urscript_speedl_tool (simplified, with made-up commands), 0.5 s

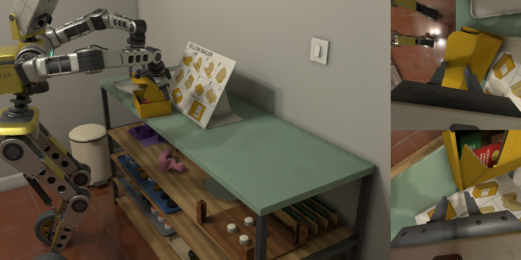R -143 638 1789, 19 91 36, -30 -30 91, 40. L -276 581 1902, -10 99 -3, 96 11 28, 44. Base. Camera 751, -1 41 91, 100 3 0

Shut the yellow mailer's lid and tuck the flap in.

right: speedl(in_tool([-0.043, 0.140, 0.146, -0.14, 0.39, 0.09]), a=5)
right: rq_move(162)
left: speedl(in_tool([0.000, 0.000, 0.001, -0.02, 0.00, 0.00]), a=5)
left: rq_move(153)
set_base([0.000, 0.000, 0.000])
